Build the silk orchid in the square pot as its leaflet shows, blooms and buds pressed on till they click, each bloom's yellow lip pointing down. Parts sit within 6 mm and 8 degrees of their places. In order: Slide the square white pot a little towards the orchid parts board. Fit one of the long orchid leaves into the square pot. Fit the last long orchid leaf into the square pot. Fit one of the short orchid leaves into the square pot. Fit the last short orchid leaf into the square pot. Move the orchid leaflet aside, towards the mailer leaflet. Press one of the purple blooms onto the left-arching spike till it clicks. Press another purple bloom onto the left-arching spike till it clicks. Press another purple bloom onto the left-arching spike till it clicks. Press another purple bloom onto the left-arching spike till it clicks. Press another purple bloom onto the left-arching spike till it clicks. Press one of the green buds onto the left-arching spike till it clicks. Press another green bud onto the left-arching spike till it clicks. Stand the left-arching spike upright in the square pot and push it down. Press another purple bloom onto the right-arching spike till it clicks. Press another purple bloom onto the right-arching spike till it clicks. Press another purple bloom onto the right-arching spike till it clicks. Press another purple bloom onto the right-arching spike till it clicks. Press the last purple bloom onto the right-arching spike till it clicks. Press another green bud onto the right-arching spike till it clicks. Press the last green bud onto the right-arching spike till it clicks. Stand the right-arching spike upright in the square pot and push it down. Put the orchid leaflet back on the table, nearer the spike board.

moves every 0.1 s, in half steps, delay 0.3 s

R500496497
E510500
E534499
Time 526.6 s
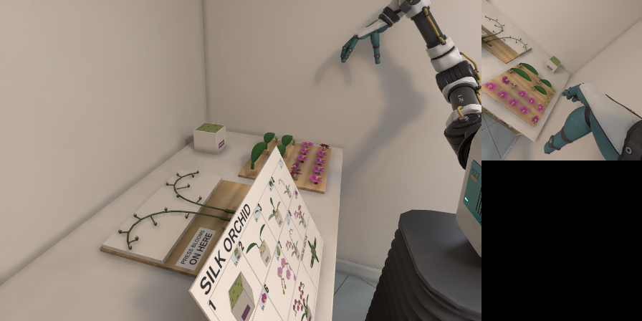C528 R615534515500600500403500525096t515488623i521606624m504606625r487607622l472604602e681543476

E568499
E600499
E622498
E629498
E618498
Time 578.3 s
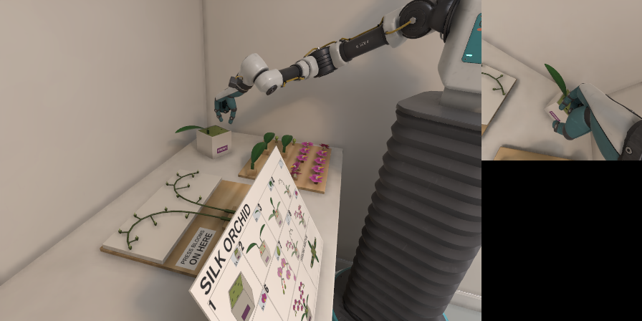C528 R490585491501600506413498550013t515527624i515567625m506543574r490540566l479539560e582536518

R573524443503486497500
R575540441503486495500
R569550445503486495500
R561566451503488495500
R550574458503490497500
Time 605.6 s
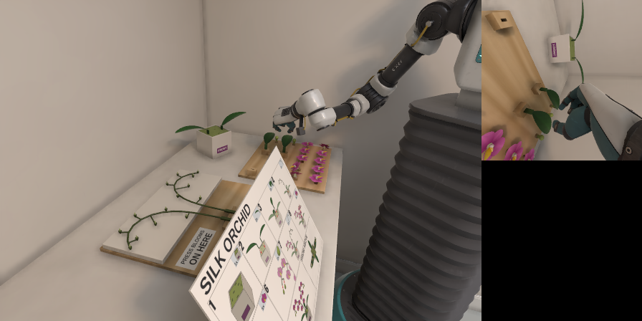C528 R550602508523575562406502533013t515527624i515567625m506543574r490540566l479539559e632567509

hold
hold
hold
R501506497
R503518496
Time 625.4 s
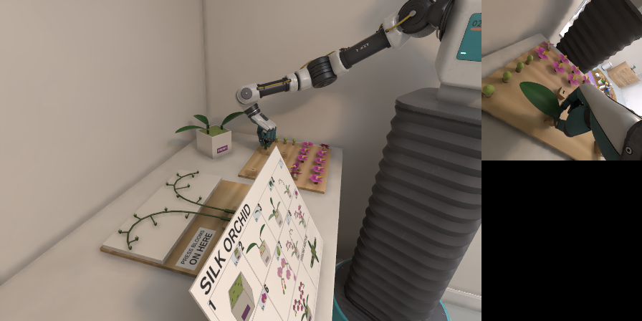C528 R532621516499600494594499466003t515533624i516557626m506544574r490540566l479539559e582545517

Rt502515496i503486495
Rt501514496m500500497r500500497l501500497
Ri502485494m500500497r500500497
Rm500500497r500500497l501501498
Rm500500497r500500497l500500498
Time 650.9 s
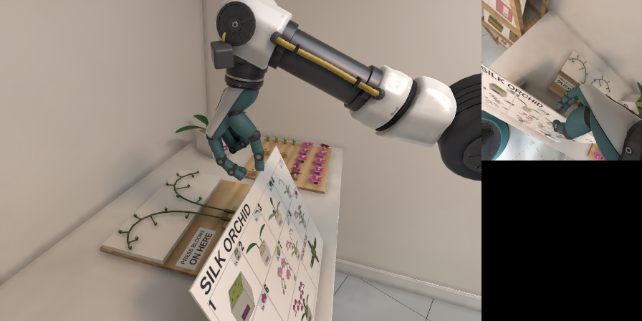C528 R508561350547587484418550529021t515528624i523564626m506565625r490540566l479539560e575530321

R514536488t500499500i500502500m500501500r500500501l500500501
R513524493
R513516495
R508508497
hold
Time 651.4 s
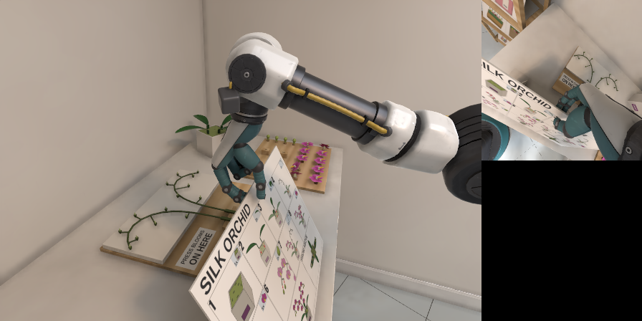C528 R510572347547587484418550528015t515532624i523562625m506562625r490540566l478539559e580538322

R503496497
hold
hold
Rt500503500i500495500m500496500
hold
Ri500495500m500496500
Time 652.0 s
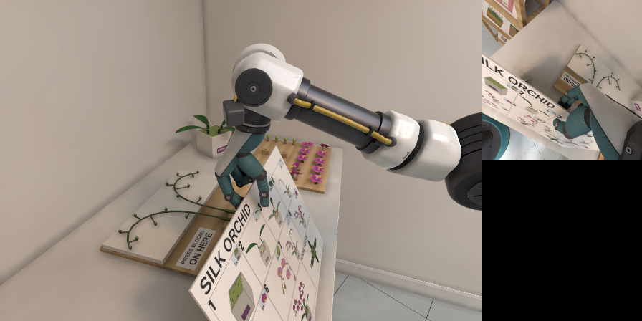C528 R511574347547587484418550529018t515531624i524564625m506564625r490540566l478539560e581539322

Rt500503500i500495500m500496500
Ri500495500m500496500
Rt500503501i500495500m500495500
Rt500503500i500500499m500495500
Rt500504500m500495500
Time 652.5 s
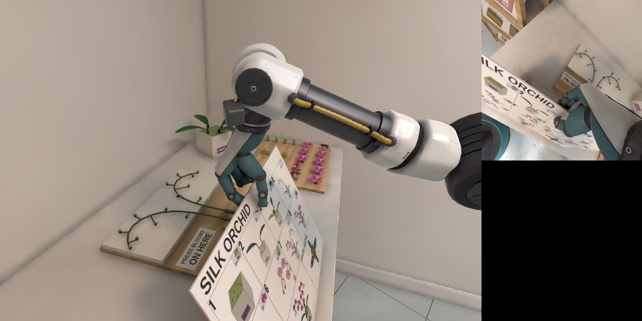C528 R511574347547587484418550529007t515535624i524557626m506558625r490540566l478539560e581539322

Rt500505500i500501500m500499500
Ri500501500
Rt500504498i499499499m499496498l501500499
Rt501512495i499494498m499490496r500500497l501500498
Rt502520490i498490496m499486492l501500497
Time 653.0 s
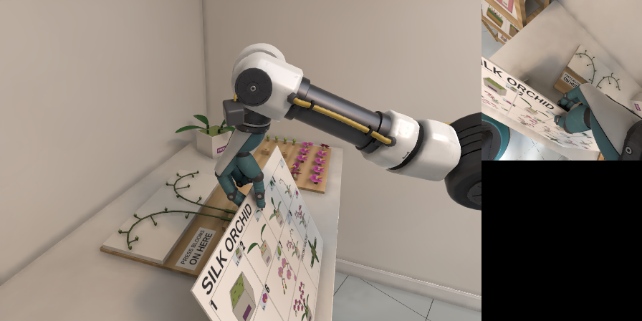C528 R511574347547587484418550528001t515540625i524556625m507555626r490540566l478539560e581539322

Rt502522490i498490496m499486492r500500497
Rm498486492r500500497l500500497
Rm497487493r500500497
Rt502522490r500500497l500500498
Rm496487493r500500497l501501498
R503492497
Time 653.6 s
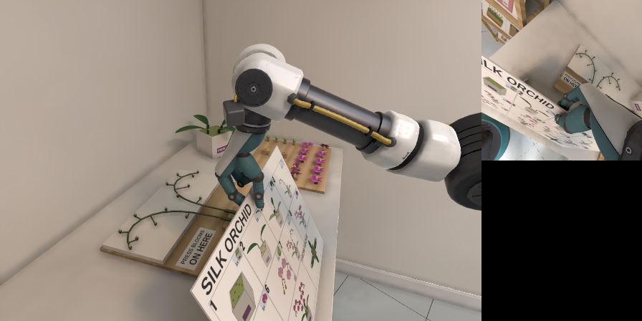C528 R511574347547587484418550528000t516541623i523553624m509553625r490540562l479540556e581539322

Rm496486493r500501497l500501498
hold
hold
R517488494503500506500t503522490i499492497r499501499l500501499
R532480489505500513500
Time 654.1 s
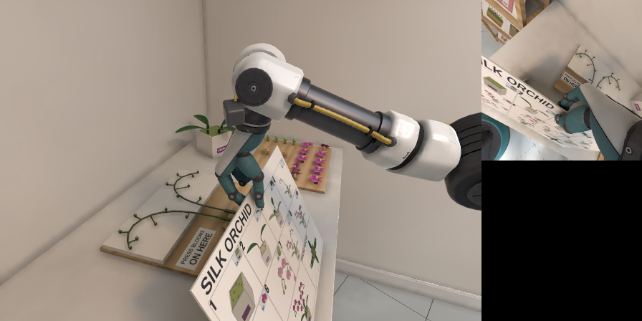C528 R511574347547587484418550528000t515541623i523553624m505553625r491541557l479541552e581539322

R548470485506500520500
R556464482508500521500r500502499l500500499
R560460480508500524500
R559458479508498524500
R539452485503488517500
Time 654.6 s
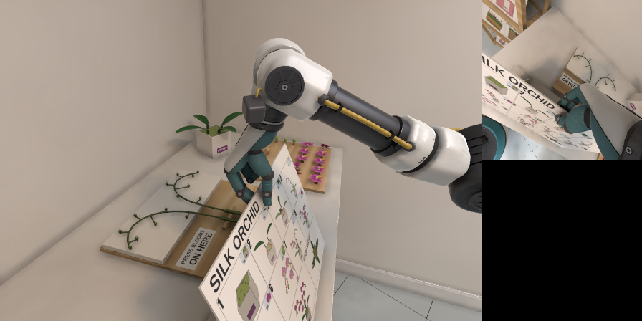C528 R516571345539591487414541530000t515541623i523553624m505553625r490541557l478542552e594547332

R515446495502476507500
R494450503499466501500
R486462506499462499500i498490496m501489493
R486474509499460499500
R488478510500460500500
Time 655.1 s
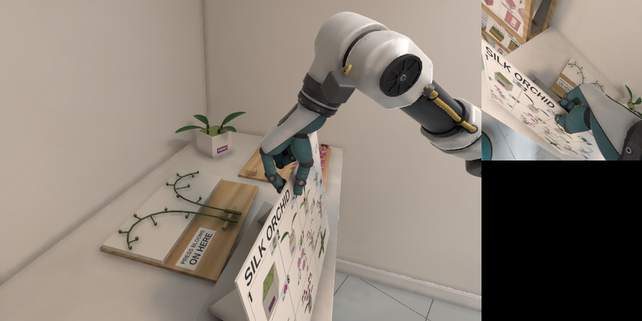C528 R525561343526596495406527522000t516540624i523554624m505551625r490543556l478542551e607542347

R488480510500460500500
R489482509500458500500
R490484507500458500500
R490484507501460501500
R489486509501460501500
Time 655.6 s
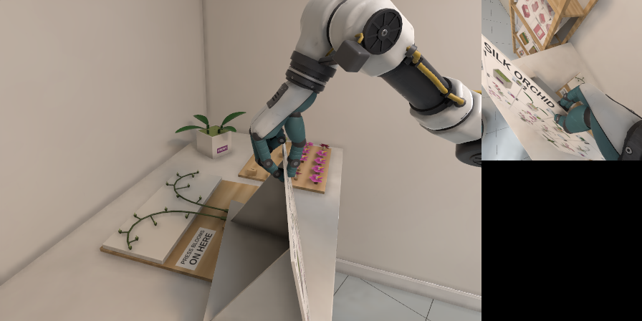C528 R521556346528596503405528489000t517540624i524554624m509552625r490543556l478542551e602538346

R489488509500460500500
R489488509500460500500
R492488509500460500500
R492488509500460500500
R492490509500458500500
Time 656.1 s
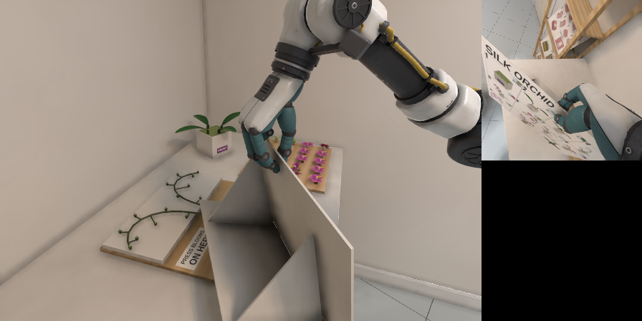C528 R518554349524596513416528454000t517540624i524554624m509552625r490543556l478542551e595536342

R490490507501458501500
R492492509501460501500
R493492507501464501500
R494494506500470500500
R499494504501476499500
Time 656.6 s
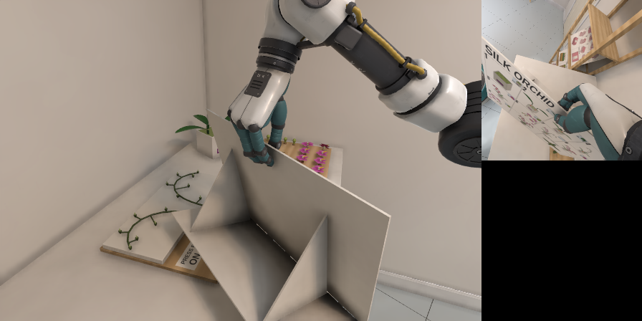C528 R515553352518596520436527428000t517540624i524554624m509552625r490543556l478542551e587532337

R499496501501482499500
R501496499501490501500t500522490m496489494
hold
R504494498
R504494498500500500500
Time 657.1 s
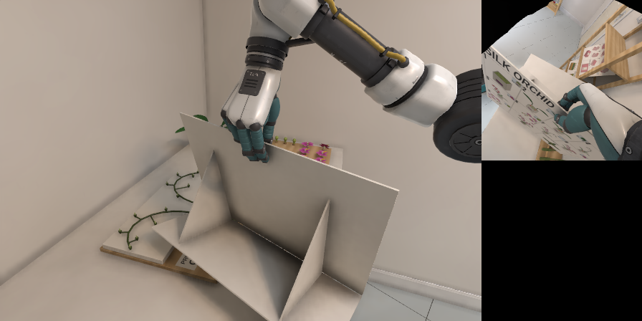C528 R513553353514596524451528417000t517540624i524554624m508552625r490543556l478542551e582528333

hold
hold
B502500503
B510501511
B521501524
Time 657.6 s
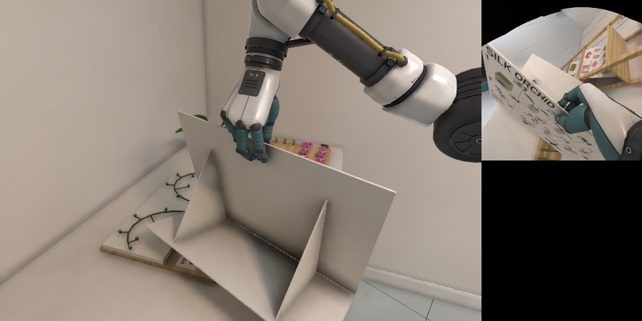C528 R513553354514596524452527417000t515540624i523554624m503551625r490543556l478542551e582528333

B531502535
B536503542
Rt500521490i498489495 B537504543
B534503540
B525502530
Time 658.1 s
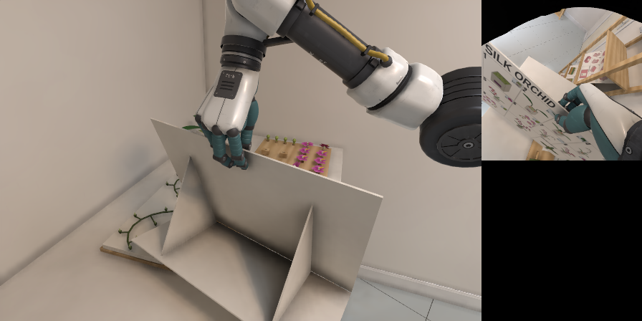C528 R496553340511596524458527413000t515540623i523554625m503551625r490543556l478542551e562528322

B514501518
hold
hold
hold
hold
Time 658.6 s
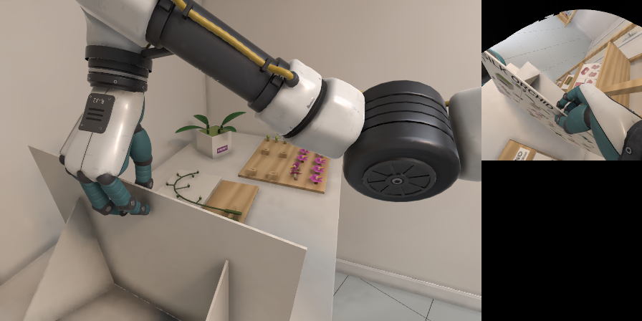C528 R472553318509596526468528409000t515539624i524553624m503551624r490543556l478542551e546528312

hold
hold
hold
hold
hold
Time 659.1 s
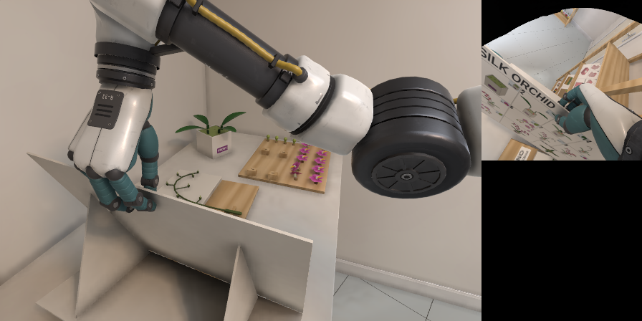C528 R473553319509596526468527409000t515540623i524553624m502551625r490543556l478542551e545528311

hold
Rt499522490i496489495m503488494
R504500502
R507508510m501490495
R512518523m497494497
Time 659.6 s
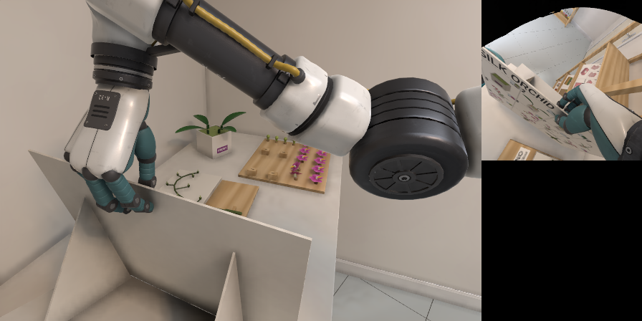C528 R473553319509596526468527409000t515540623i524553624m503551625r490543556l478542551e545528311

R517526534
R518534539i499490495m497492496
R516538535t501522491m498490495
R510538517503500500500
R502532489506500498500
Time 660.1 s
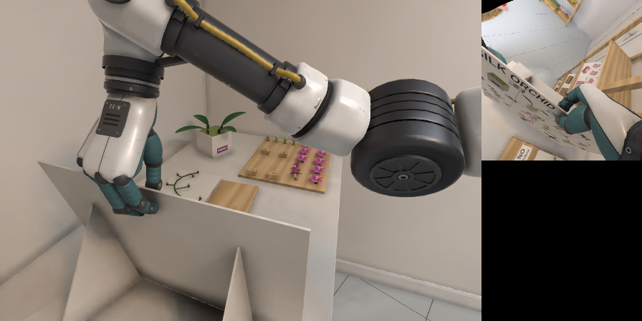C528 R475559325509596526468527409000t514540623i522553624m507553626r490543556l478542551e548530316

R493524463510500497500m499489494
R486516446512500496500
R485512442514500495500
R485510442514500495500
R483512443515500494500
